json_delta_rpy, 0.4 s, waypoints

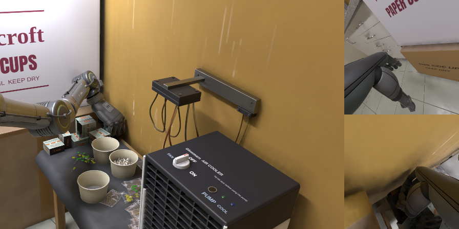R 785 -436 0, 7 4 -100, -21 -98 -6, 0, tips 21 46 128, 22 63 129, 8 53 77, -12 50 69, -26 49 62. L 448 408 184, 0 0 -100, -100 0 0, 114, tips 18 13 147, 25 -124 148, 5 -125 149, -15 -125 145, -33 -123 122. Camera -507 -772 807, 88 7 -46, 13 -99 9

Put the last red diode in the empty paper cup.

{"right": {"position": {"x": -17.6, "y": 1.9, "z": 61.6}, "rotation": {"roll": -2.3, "pitch": -1.2, "yaw": 4.8}, "thumb": {"thumb_x": 0.1, "thumb_y": 3.6, "thumb_z": -2.0}, "index": {"index_x": 0.3, "index_y": -3.6, "index_z": -1.9}, "middle": {"middle_x": 0.0, "middle_y": 0.0, "middle_z": -0.1}, "ring": {"ring_x": -0.1, "ring_y": -0.5, "ring_z": 0.1}, "little": {"little_x": 0.9, "little_y": -0.2, "little_z": 0.4}}, "left": {"position": {"x": -0.2, "y": 0.0, "z": 0.2}, "rotation": {"roll": 0.0, "pitch": -0.1, "yaw": 0.0}}}
